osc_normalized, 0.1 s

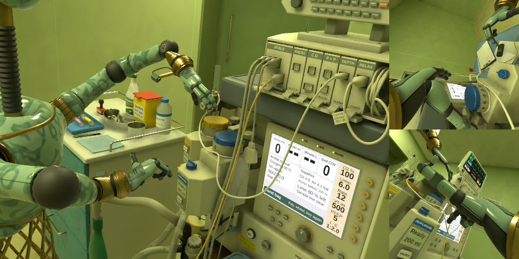R 432 28 1136, 68 55 -50, 53 10 84, 10, tips 104 15 35, 18 41 103, 4 34 54. L 496 195 1277, 53 2 -85, -39 89 -22, 81, tips 13 22 97, 18 -100 97, 3 -101 99. Camera 533 -752 1571, -6 93 -36, 99 9 8

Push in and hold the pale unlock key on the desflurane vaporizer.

[-0.009, 0.039, -0.114, 0.054, -0.100, 0.027, 0.76, 0.000, 0.000, 0.000, 0.000, 0.000, 0.000, 0.000, 0.000, 0.000, 0.060, -0.017, -0.053, 0.027, -0.035, -0.091, -1.00, 0.000, 0.000, 0.000, 0.000, 0.000, 0.000, 0.000, 0.000, 0.000]
